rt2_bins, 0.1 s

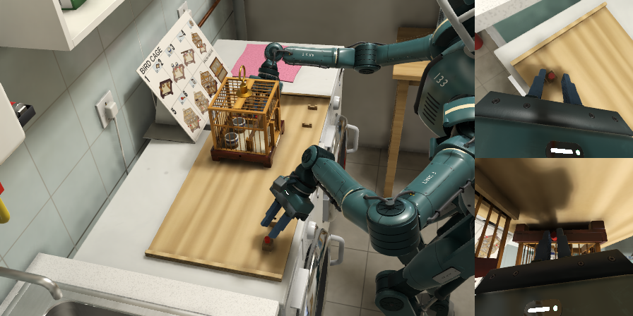R 639 -124 898, 13 65 -75, -98 -2 -19, 12. L 468 361 927, 48 43 -77, 67 -74 1, 32. Base. Camera 220 1127 1852, 29 -70 -65, -95 -30 -9

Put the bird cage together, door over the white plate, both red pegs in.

0 128 128 128 128 128 128 237 130 129 123 128 128 128 181 128 128 128
